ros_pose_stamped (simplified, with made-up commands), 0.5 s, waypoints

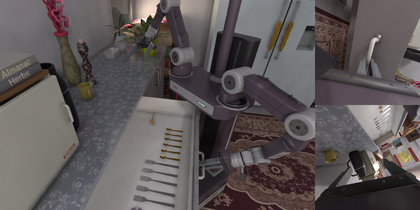R 248 -384 456, 77 51 -39, -47 86 21, 110. L 241 233 76, 60 -63 -50, 35 -35 87, 13. Camera 736 564 819, -46 -68 -57, -83 56 1
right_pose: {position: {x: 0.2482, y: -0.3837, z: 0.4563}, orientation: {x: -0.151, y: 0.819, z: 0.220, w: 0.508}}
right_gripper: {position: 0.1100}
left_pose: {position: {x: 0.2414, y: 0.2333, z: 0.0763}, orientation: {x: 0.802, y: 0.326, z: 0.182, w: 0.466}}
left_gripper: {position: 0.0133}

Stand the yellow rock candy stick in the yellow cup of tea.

right_pose: {position: {x: 0.2478, y: -0.3806, z: 0.4486}, orientation: {x: -0.157, y: 0.826, z: 0.222, w: 0.494}}
right_gripper: {position: 0.0700}
left_pose: {position: {x: 0.2379, y: 0.2375, z: 0.0766}, orientation: {x: 0.802, y: 0.329, z: 0.189, w: 0.462}}
left_gripper: {position: 0.0000}
